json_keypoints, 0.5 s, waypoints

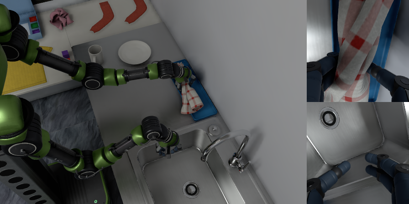R 583 -272 91, 1 0 -100, -96 29 -1, 24, tips 0 -21 146, 12 20 146, -12 20 147. L 824 59 65, 29 1 -96, 96 1 29, 17, tips 0 15 142, 12 -20 146, -12 -19 146. Base. Camera 335 -793 1334, 18 53 -83, 94 -34 -1
{"right": {"points": [582.7, -272.4, 211.4, 604.6, -278.7, 91.6, 562.3, -265.8, 91.3], "thumb": [0.0, -21.2, 145.5], "index": [11.5, 20.2, 146.3], "middle": [-11.5, 19.9, 146.8]}, "left": {"points": [788.9, 58.2, 179.9, 841.6, 59.7, 70.5, 806.4, 59.3, 59.8], "thumb": [0.0, 14.6, 142.2], "index": [11.5, -19.7, 146.1], "middle": [-11.5, -18.8, 145.7]}, "base": [0.0, 0.0, 0.000]}

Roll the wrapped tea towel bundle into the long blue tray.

{"right": {"points": [582.6, -272.4, 211.5, 604.4, -278.7, 91.6, 562.2, -265.7, 91.4], "thumb": [0.0, -21.1, 145.6], "index": [11.5, 20.4, 146.2], "middle": [-11.5, 19.7, 146.8]}, "left": {"points": [815.0, 66.4, 145.1, 861.9, 67.6, 34.1, 841.2, 67.3, 27.5], "thumb": [0.0, -3.3, 134.1], "index": [11.5, -1.7, 139.5], "middle": [-11.5, -0.9, 138.8]}, "base": [0.0, -0.1, 0.000]}
